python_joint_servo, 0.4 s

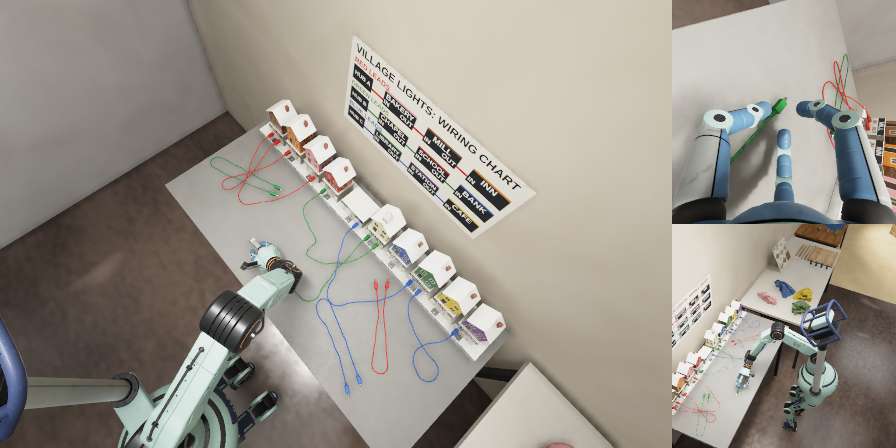R joints -16 48 101 -94 -49 90, 459 339 45, 0 80 -60, 86 31 41, 34, tips 0 -25 147, 22 12 147, -22 13 147. Torso joints 285. Base. Camera 388 -84 1247, 27 23 -93, 74 -67 5
arm.servo_j([-0.273, 0.836, 1.769, -1.647, -0.855, 1.565])
arm.gripper.move(0.034)
arm.move_thumb(0.000, -0.025, 0.147)
arm.move_index(0.022, 0.012, 0.147)
arm.move_middle(-0.022, 0.013, 0.147)
torso.move(0.285)
base.move(0.000, 0.000, 0.000)

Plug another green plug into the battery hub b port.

arm.servo_j([-0.319, 0.911, 1.701, -1.595, -0.828, 1.558])
arm.gripper.move(0.026)
arm.move_thumb(0.000, -0.020, 0.145)
arm.move_index(0.016, 0.009, 0.144)
arm.move_middle(-0.017, 0.010, 0.145)
